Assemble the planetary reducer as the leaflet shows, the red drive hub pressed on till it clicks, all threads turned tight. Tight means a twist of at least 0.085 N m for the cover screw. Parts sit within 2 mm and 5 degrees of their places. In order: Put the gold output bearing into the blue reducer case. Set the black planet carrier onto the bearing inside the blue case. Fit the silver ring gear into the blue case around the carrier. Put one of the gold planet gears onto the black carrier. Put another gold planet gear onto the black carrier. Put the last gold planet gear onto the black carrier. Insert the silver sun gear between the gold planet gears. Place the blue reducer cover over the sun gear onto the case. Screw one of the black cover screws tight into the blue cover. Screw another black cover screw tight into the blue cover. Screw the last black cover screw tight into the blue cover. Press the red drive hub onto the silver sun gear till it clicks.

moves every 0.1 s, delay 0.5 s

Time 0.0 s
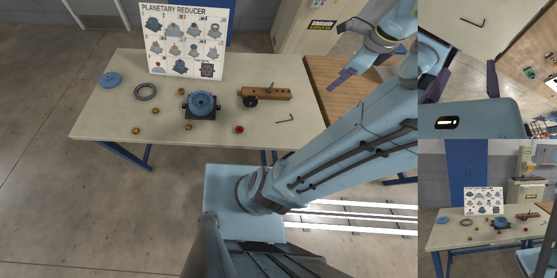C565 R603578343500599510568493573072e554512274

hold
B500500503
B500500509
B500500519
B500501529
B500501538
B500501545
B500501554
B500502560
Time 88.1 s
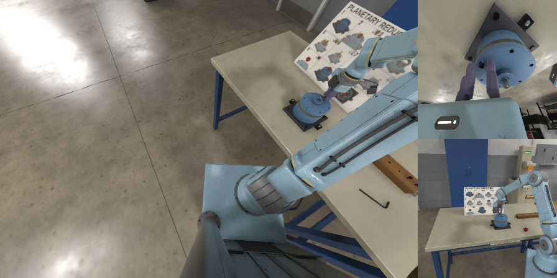C565 R628620355500600499493499400021e592528293

hold
hold
hold
R499501500500512500500
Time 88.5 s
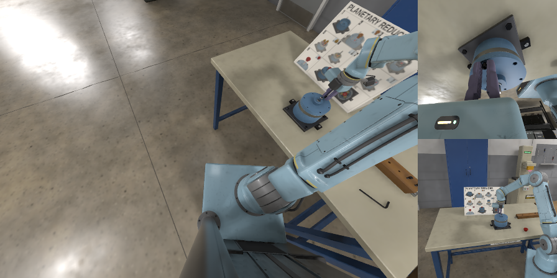C565 R628620356500600499520499402009e594529293

R499501500500526500500
R498501500500540500500
R498501500500550500500
R498501501500554500500
R498501501500555500500
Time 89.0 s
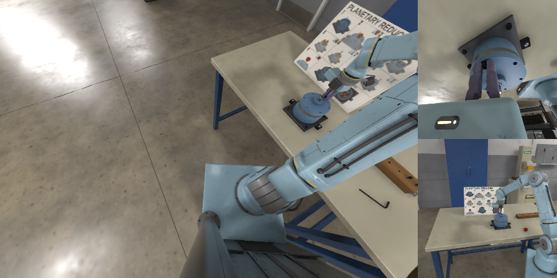C565 R628620356500600499520499402009e594529293

R498501502500556500500
R499501502500555500500
R499501502500555501500
R500501502500555501500
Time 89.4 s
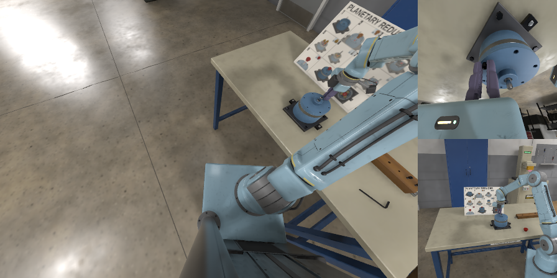C565 R628620356500600499465499406009e590528296

R500501502500555500500
R501501502500555500500
R501501502500556501500
R502501502500556501500
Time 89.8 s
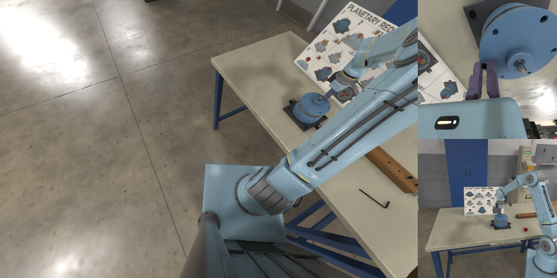C565 R627620357500600500404500474009e584527301

R502501501500556501500
R502501501499557501500
R503501500499557501500
R503501500500557501500
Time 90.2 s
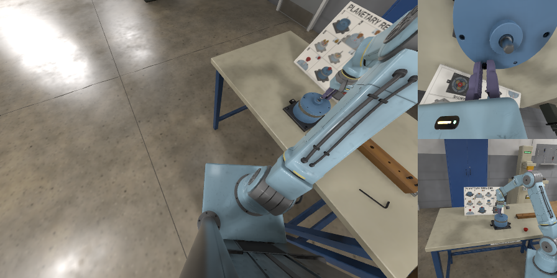C565 R627620358500600500416500554009e579527305

R503501499500557500500
R502501499500559500500
R502501498500558501500
R502501498500557501500e491506511
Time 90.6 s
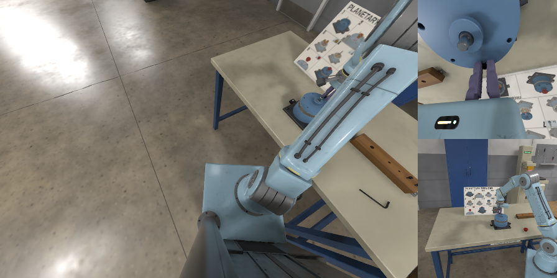C565 R628620358500600500476500597009e576528309

R501502498500558501500
R501502497500559501500
R500502497499558501500
R500502497499557501500
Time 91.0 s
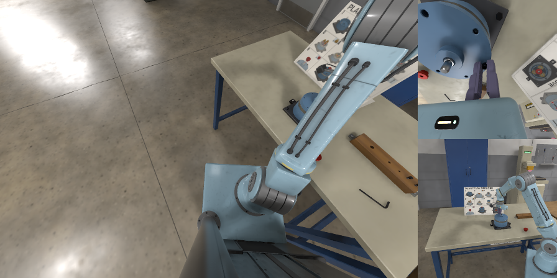C565 R629620358501600500559499581009e571530314

R499502498500552501500
R499502499500541500500
R499502499500526500500
R499502500500512500500
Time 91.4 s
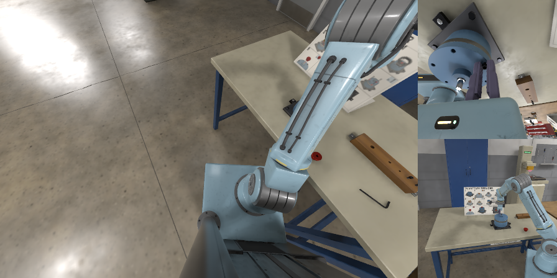C565 R629620357501600500600499506009e565532320

R501501499499503500512
R502500497
R503498497500494500500
R503498499500483500500
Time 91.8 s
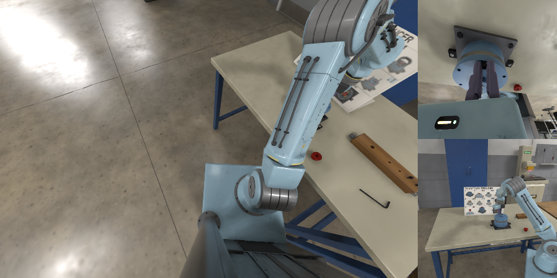C565 R629620356500600500576500435009e560536326

R503499501500468500500
R502500504501454500500
R501499504501445499500
R501499505500442499500
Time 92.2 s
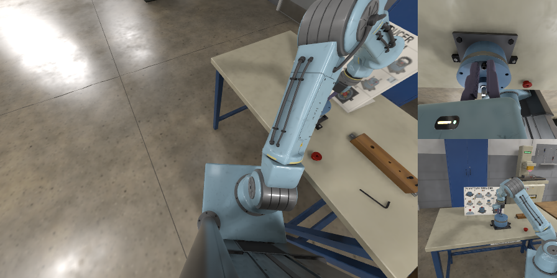C565 R629619356501600499569499428021e559537327

R499499505500443499500
R498500505500442500500
R497500504500442500500
R497500503500443499500
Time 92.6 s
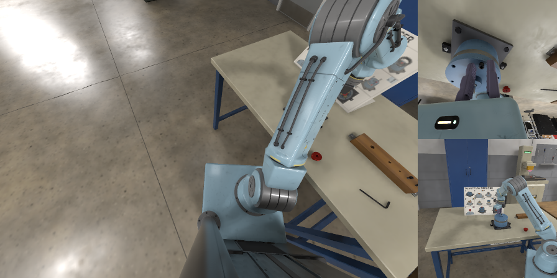C565 R630619356500600500594500465021e563534323

R496499502500443499500
R496499502500442500500
R496500501500442500500
R495500500500442499500
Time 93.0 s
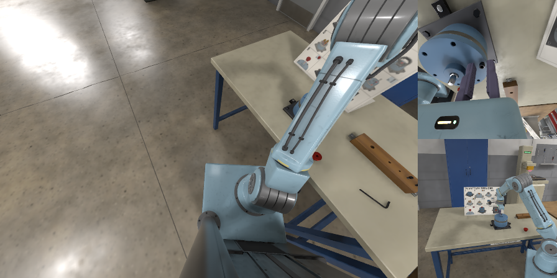C565 R630619358500600500581500559021e571530315

R495500498500443499500
R496500497500444500500
R497500497500445500500
R497500497500444499500
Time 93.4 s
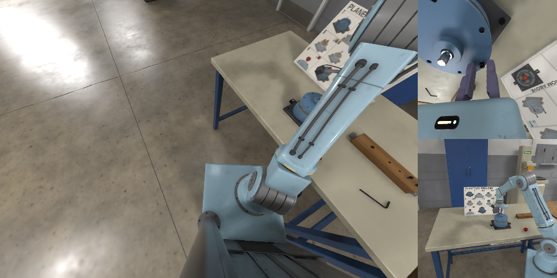C565 R629619359500600500517500599021e574529311

R498500496500444499500
R499500495500444500500
R500500495500445500500
R501500495500445499500e512499487
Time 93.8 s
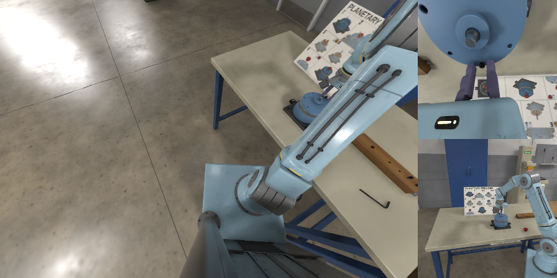C565 R627619359499600500436499577021e578528306

R501500495500446499500
R503500496500445500500
R503500497500445500500
R504500498500445500500
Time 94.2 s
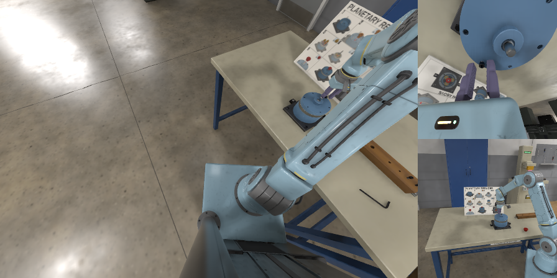C565 R626619357499600500400499503021e582527301

R505501498500446500500
R504502501500454500500
R502502504500465500479
R501501505500479500500
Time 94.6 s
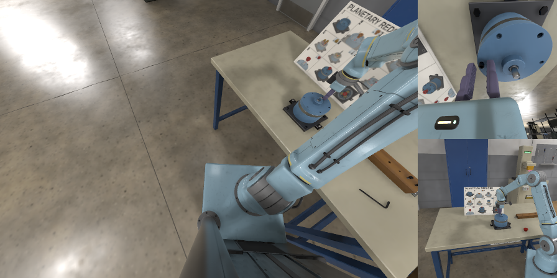C565 R626619355500600499431499428021e587527297

R501501502
hold
hold
hold
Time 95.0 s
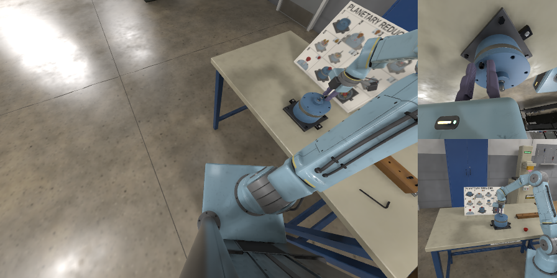C565 R628620355500600499508499400021e593528293

hold
hold
R499501499500512500500
R499501499500526500500
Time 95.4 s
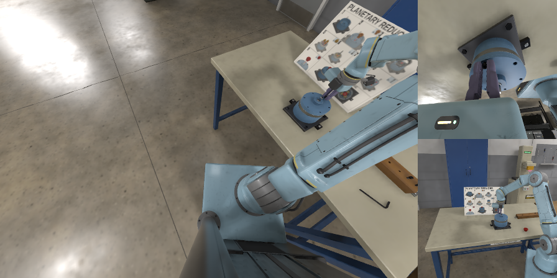C565 R628620356500600499521499402009e594529293

R498501500500540500500
R498501500500551501500
R498501501500554501500
R498501501500555500500
R498501501500555500500
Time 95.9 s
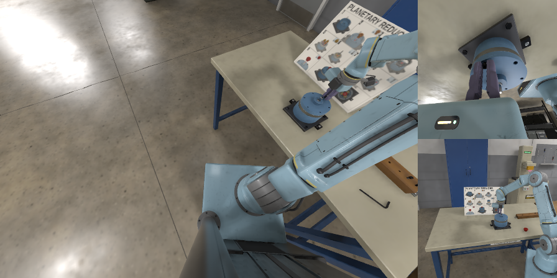C565 R628620356500600499508499400008e592528294

R499501502500555500500
R499501502499555501500
R500501502499555501500
R500501502500555500500
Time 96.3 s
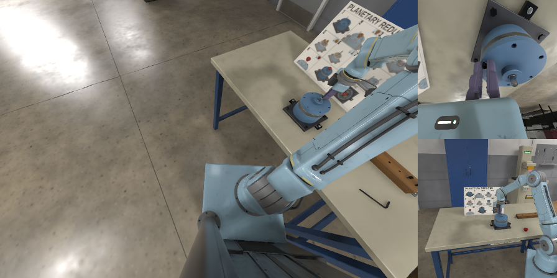C565 R627620356499600500446499416008e589528297

R501501502500555500500
R501501502500555501500
R501501502500555501500
R502501501500556501500
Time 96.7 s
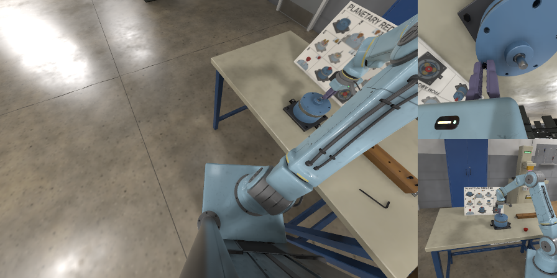C565 R627620357499600500401499484008e584527301

R502501501499556501500
R502501501499558501500
R502501500500558501500
R502501500500557501500
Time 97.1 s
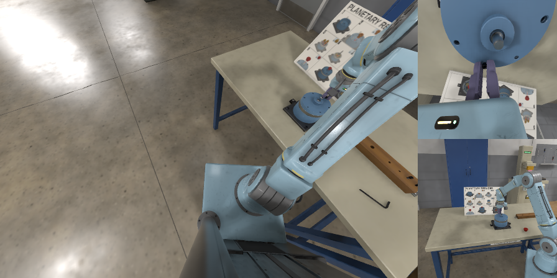C565 R627620358500600501429499571008e578527306

R502501499500558501500
R502501499500559501500e490504511
R502502498500559501500
R501502498500558501500
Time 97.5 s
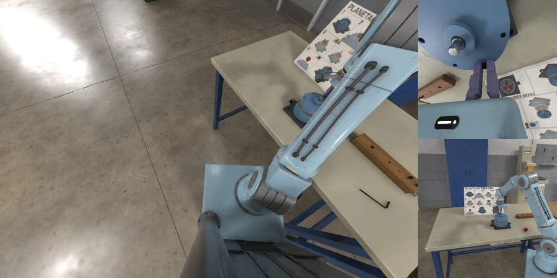C565 R628620358500600500497500600008e574528310

R501502498499557500500
R500502498499558501500
R500502498500559501500
R499502498500553500500
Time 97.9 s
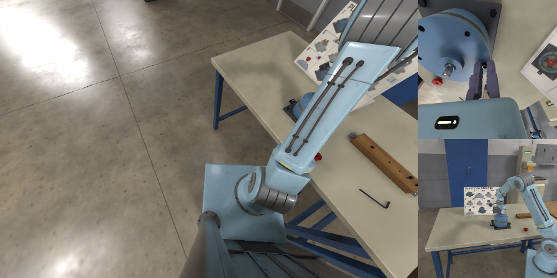C565 R629620358500600500575500566008e570530315

R499502499500540500500
R499502499500527500500
R500502500500512500500
R501501499500503500513
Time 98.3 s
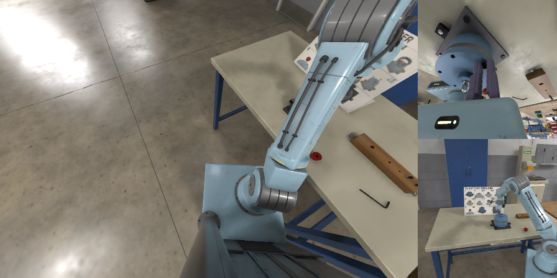C565 R629620357500600499599500485008e564533322

R503500497
R504498497500494500500
R503498499500483500500
R502499502500468500500
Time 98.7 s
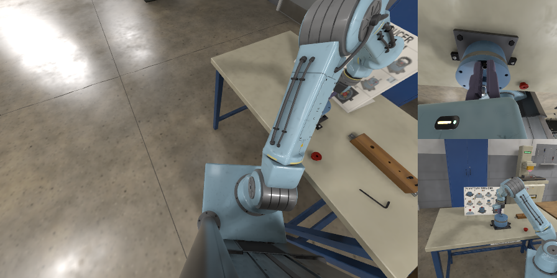C565 R629620356500600500571500429008e559537327

R501500504500454499500
R501500504500445499500
R501499504500442499500
R500499505500442500500
